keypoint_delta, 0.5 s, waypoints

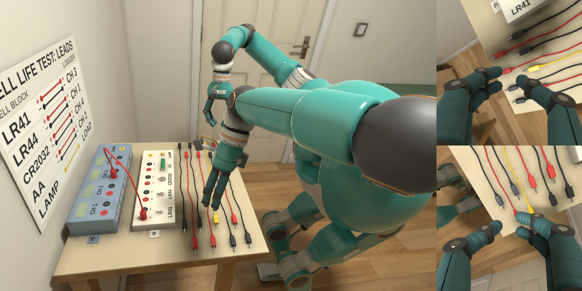R 35 404 766, 2 99 -13, -96 6 26, 18, tips 0 -18 145, 12 17 146, -12 16 146. L 26 416 401, -20 95 -24, 31 29 91, 18, tips 0 18 145, 12 -17 147, -12 -17 146. Base. Camera 526, 5 55 83, 100 -8 0

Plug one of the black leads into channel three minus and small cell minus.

R500500500504500499496500501t500500500i500500500m500500500 L527530538570473412548470438t500500500i500500500m500500500 B500500500
